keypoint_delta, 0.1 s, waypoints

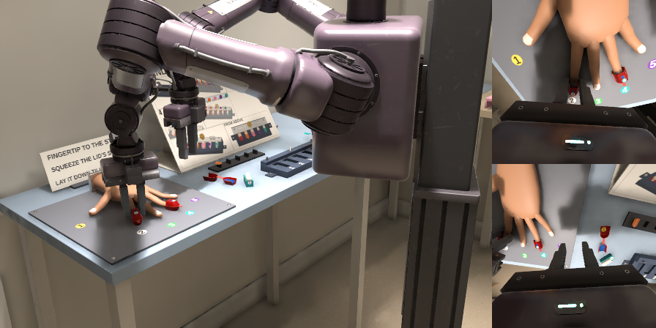R -149 387 1151, 0 100 0, 46 0 89, 31. L -251 463 987, 0 100 0, 91 0 41, 20. Base. Camera 493, -1 34 94, 100 3 0

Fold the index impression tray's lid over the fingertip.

R500500500498501496501500505 L500502499496500499505500503 B500500500
